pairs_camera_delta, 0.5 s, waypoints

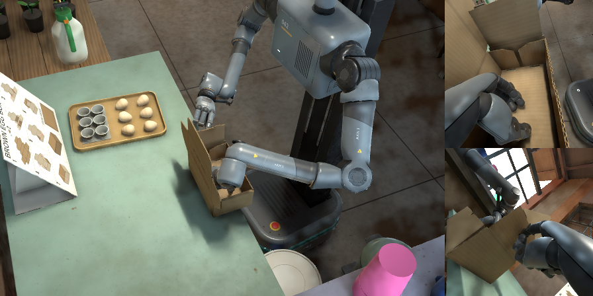R -72 -51 1632, -29 95 -8, 12 -5 -99, 0, tips 36 77 95, 29 110 121, 6 40 64, -13 38 59. L 6 129 1558, 25 57 79, 74 41 -53, 32, tips 17 -23 124, 26 -70 125, 6 -72 125, -15 -70 121. Base. Camera 2080, 4 -64 -76

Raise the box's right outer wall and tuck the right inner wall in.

R: position x=-12 y=+30 z=-39 rotation rx=-3.3 ry=-8.6 rz=-0.1 thumb thumb_x=+0 thumb_y=+0 thumb_z=+0 index index_x=+1 index_y=+1 index_z=+0 middle middle_x=+0 middle_y=+0 middle_z=+0 ring ring_x=+0 ring_y=+0 ring_z=+0 | L: position x=+6 y=+11 z=+9 rotation rx=+0.5 ry=+1.8 rz=-2.1 grip=-1 thumb thumb_x=+0 thumb_y=+0 thumb_z=+0 index index_x=+0 index_y=+0 index_z=+0 middle middle_x=+0 middle_y=+0 middle_z=+1 ring ring_x=+0 ring_y=-5 ring_z=+3 | base forward=+0 left=+0 turn_left=+0.0
